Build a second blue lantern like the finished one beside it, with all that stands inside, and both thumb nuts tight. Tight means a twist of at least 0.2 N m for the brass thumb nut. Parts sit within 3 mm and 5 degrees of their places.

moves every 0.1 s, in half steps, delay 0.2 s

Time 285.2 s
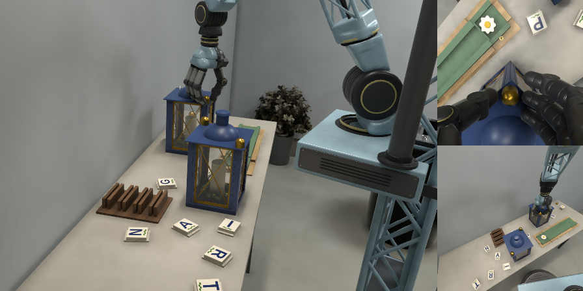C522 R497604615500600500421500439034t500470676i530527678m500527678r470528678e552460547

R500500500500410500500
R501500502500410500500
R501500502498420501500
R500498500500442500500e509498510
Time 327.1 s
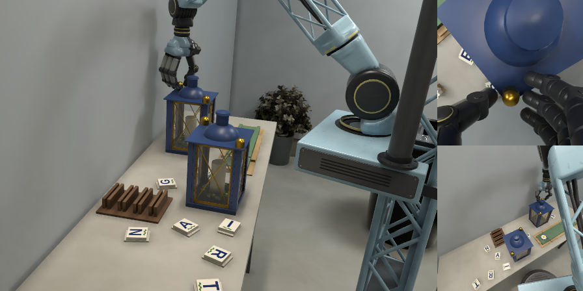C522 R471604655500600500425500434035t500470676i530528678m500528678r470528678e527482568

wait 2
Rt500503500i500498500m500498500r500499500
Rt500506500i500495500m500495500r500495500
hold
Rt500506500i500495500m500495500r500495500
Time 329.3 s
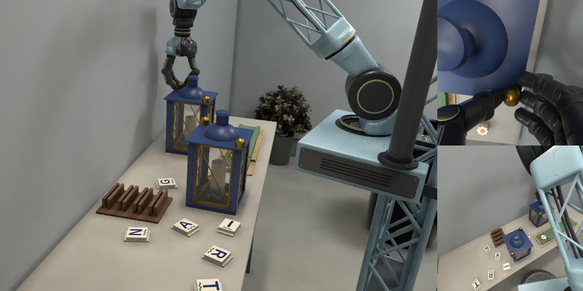C522 R471604655500600499402500518021t500478676i530519677m500523678r470519677e520487562

R500500500500542500500m500497499
R498502501502524499500t500505499m500496499
Ri500499500r500499500
Rt500506498m500495499
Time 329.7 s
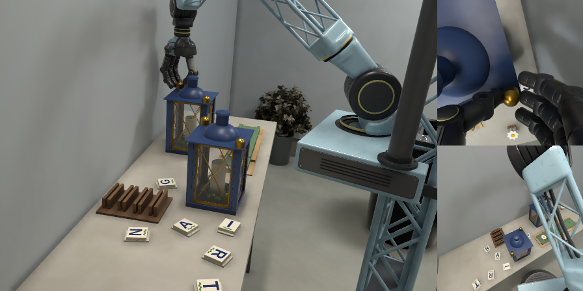C522 R471604655500600500415500553022t500478676i530519677m500522678r470519677e516490559

hold
Rt500504499m500497499
Rt500501500m500499500
Rt500499500i500501500m500501500r500501500
R501500502i500502500r500502500
Rt500499500m500501500
Rt500499500i500502500m500502500r500502500
Rt500497500i500504500m500503500r500504500
Rt500493500i500506501m500505500r500506501
Rm500503500r500506501
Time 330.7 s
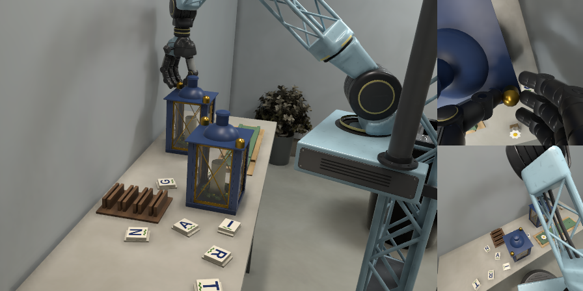C522 R471604655500600500416500555025t500476676i530520677m500524678r470520677e516490558

Rt500496500i500504501
hold
Ri500502500
Rr500501500
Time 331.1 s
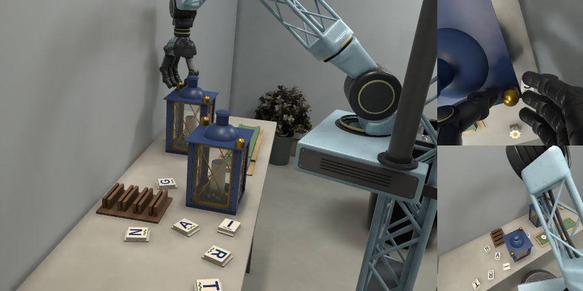C522 R471604655500600500416500555034t500470676i530526678m500528678r470526678e516490558

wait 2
R500500500500476500500e501498504
R500500500500452500500
R500498500500430500500
R500498500500414500500e526480524
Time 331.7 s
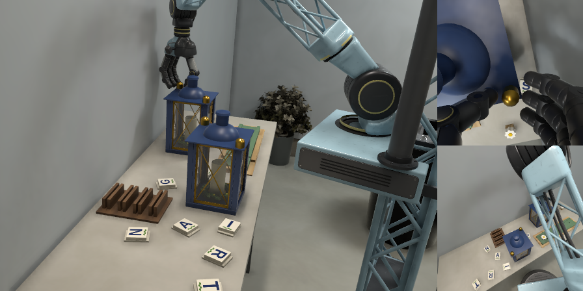C522 R471604655500600500410500544034t500470676i530528678m500528678r470527678e516490558

R500500500500408500500
R500500500500408500500
R500500500500408500500e526484526
R500498500500412500500
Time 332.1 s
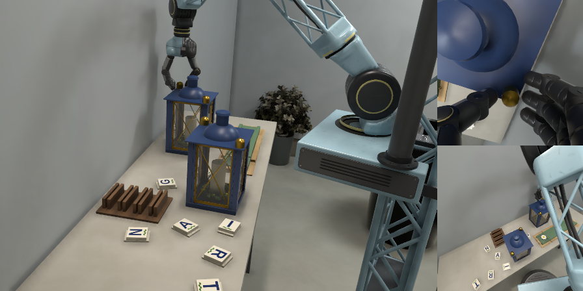C522 R471604655500600500402500482034t500470676i530528678m500528678r470527678e521485563

R500498500500430500500
R501496502500454500500
R501496502500478500500
hold
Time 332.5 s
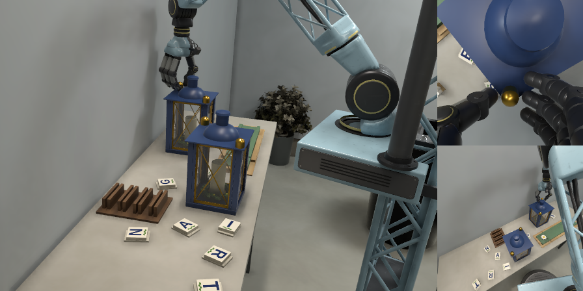C522 R471604655500600500427500431034t500470676i530528678m500528678r470527678e527482568

hold
hold
hold
hold
Rt500504500i500496500m500496500r500496500
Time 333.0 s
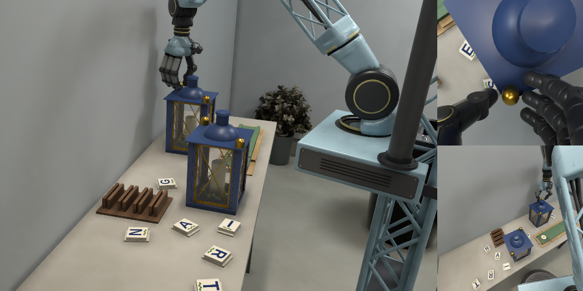C522 R470603655500600500431500427034t500470676i530528678m500528678r470527678e528481569

Rt500506500i500495500m500494500r500495500
Ri500495500r500495500
Rt500505500i500495500m500495500r500495500
Rt500506498i500498499m500497499r500497499
Rt500510496i500496498m500494498r500495498
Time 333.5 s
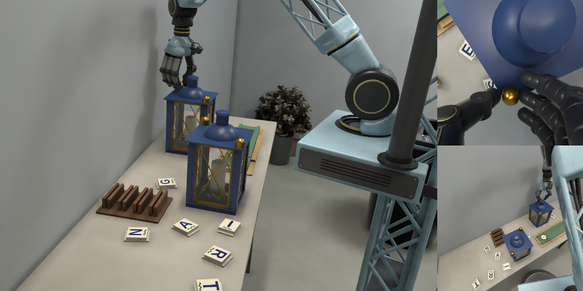C522 R470603655500600500431500427025t500475676i530523678m500523679r470523678e528481569

R500502500500506500500t500510495i500496498
R500502500500520500500t500510497i500496499m500492498r500496499e488506493
R500500500500540500500t500509497i500497500
R498500499500560500500t500510497i500497500m500490497r500497500
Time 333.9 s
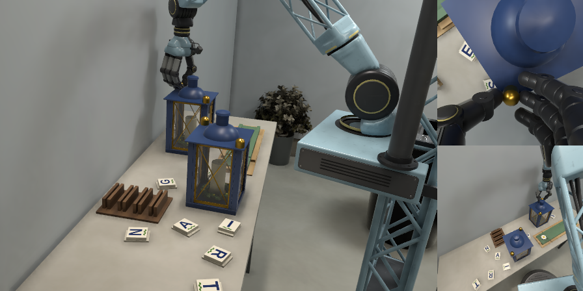C522 R471604655500600500429500430021t500479675i530519676m500523678r470518677e528482569

R498500499500572500500t500509497e477516478
R498500499500576500500t500508497i500499500m500491497r500499500
R498500499500576500500t500506498i500501500m500493498r500501500
R498500501500576500500t500505499i500502501e472518477
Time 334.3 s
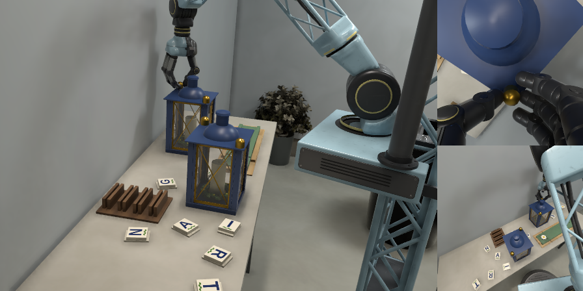C522 R471604655500600500405500469021t500479675i530516676m500523678r470515676e524484566

R498500501500578500500t500504499m500494499r500502501
R498502501500578500500i500502501
R498502501500568500500r500502501
R498500501500552500500t500504499i500502500m500496499e480518483
